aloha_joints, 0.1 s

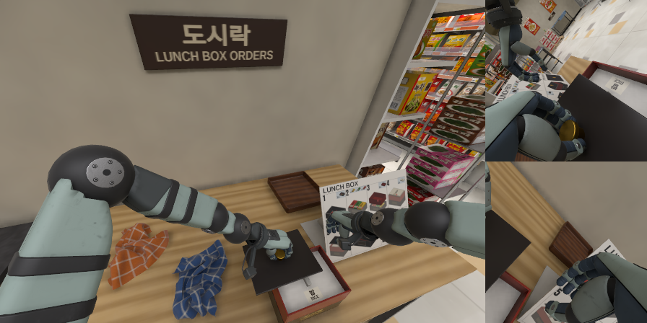R joints 158 42 16 127 29 5 -33, 471 -250 221, 0 0 -100, 98 17 0, 21, tips 13 23 104, 18 57 105, 3 56 105, -11 56 102. L joints 129 5 36 112 -10 3 -57, 426 -90 172, 5 -18 -98, -28 94 -18, 17, tips 12 -23 104, 18 -54 105, 3 -52 106, -11 -48 103. Torso joints 743. Base. Camera 143 4 695, 83 6 -56, 7 -100 0
[2.256, 0.083, 0.631, 1.962, -0.168, 0.056, -1.003, 0.21, 0.012, -0.023, 0.104, 0.018, -0.054, 0.105, 0.003, -0.052, 0.106, -0.011, -0.048, 0.103, 2.750, 0.726, 0.285, 2.220, 0.513, 0.094, -0.568, 0.26, 0.013, 0.023, 0.104, 0.018, 0.057, 0.105, 0.003, 0.056, 0.105, -0.011, 0.056, 0.102, 0.743, 0.000, 0.000, 0.000]

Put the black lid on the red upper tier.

[2.258, 0.071, 0.637, 1.957, -0.161, 0.057, -0.991, 0.03, 0.014, -0.035, 0.101, 0.017, -0.045, 0.103, 0.003, -0.049, 0.104, -0.011, -0.048, 0.103, 2.751, 0.728, 0.284, 2.221, 0.513, 0.094, -0.570, 0.26, 0.012, 0.022, 0.104, 0.018, 0.057, 0.105, 0.003, 0.056, 0.105, -0.011, 0.056, 0.102, 0.743, 0.000, 0.000, 0.000]
